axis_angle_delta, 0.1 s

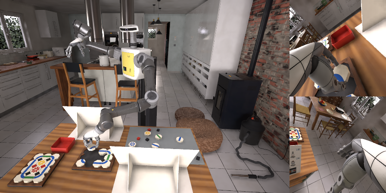R 550 -119 1444, 0 0 -100, 100 0 0, 104, tips 9 -10 133, 25 112 135, 7 113 135, -11 113 131. L 671 403 913, 5 -5 -100, -82 56 -7, 31, tips 13 -17 134, 16 -80 135, 7 -48 68, -11 -46 60. Base. Camera 893 1291 1609, -56 -74 -37, -80 60 1

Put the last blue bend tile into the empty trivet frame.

right position: 0.0 0.0 0.0; rotation: 0.47 0.86 0.20 0.1
left position: 2.1 -1.5 -0.8; rotation: 0.15 -0.29 -0.95 2.0; gripper: 1.6; thumb: 0.0 -0.9 -0.1; index: 0.1 0.8 -0.1; middle: 0.0 0.0 0.0; ring: 0.0 0.0 0.0
base: 0.0 0.0 0.0
